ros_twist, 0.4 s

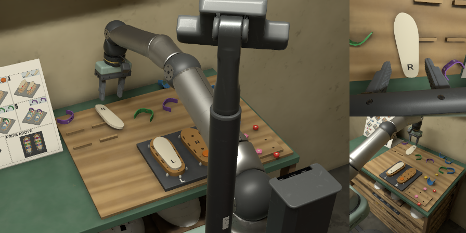R 749 99 104, -3 18 -98, -13 97 18, 56. Base. Camera -688 532 1141, 72 -33 -61, -42 -91 -1

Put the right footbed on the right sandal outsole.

twist: {linear: {x: -0.002, y: 0.011, z: -0.045}, angular: {x: 0.01, y: 0.00, z: 0.01}}
gripper: {position: 0.058}
cmd_vel: {linear: {x: 0.000, y: 0.000}, angular: {z: 0.000}}
